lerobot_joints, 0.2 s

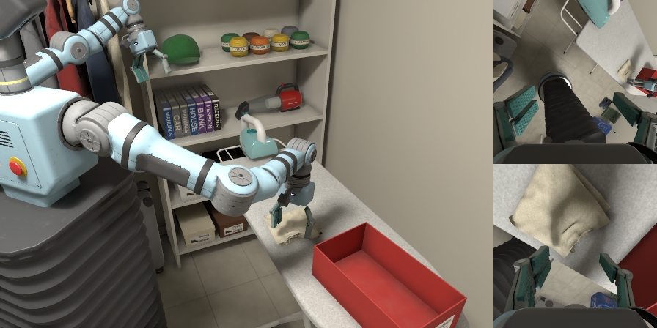R joints 4 68 77 68 -94 -2, 285 -548 943, -8 4 -100, -17 -99 -2, 85. L joints 100 -13 16 25 -114 15, 520 17 1235, -8 -34 -94, -12 -93 35, 120. Torso joints 428. Camera -481 -766 1624, 78 36 -52, 40 -92 -3
{"right_j1.pos": 4.0, "right_j2.pos": 67.5, "right_j3.pos": 77.2, "right_j4.pos": 68.4, "right_j5.pos": -94.2, "right_j6.pos": -2.2, "right_grip.pos": 71, "left_j1.pos": 99.6, "left_j2.pos": -12.6, "left_j3.pos": 16.4, "left_j4.pos": 25.1, "left_j5.pos": -114.0, "left_j6.pos": 15.3, "left_grip.pos": 100, "t1.pos": 428.4}

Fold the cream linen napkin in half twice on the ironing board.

{"right_j1.pos": 3.2, "right_j2.pos": 68.2, "right_j3.pos": 77.5, "right_j4.pos": 69.2, "right_j5.pos": -94.6, "right_j6.pos": -10.7, "right_grip.pos": 74, "left_j1.pos": 99.6, "left_j2.pos": -12.6, "left_j3.pos": 16.5, "left_j4.pos": 25.1, "left_j5.pos": -114.1, "left_j6.pos": 15.3, "left_grip.pos": 100, "t1.pos": 428.4}
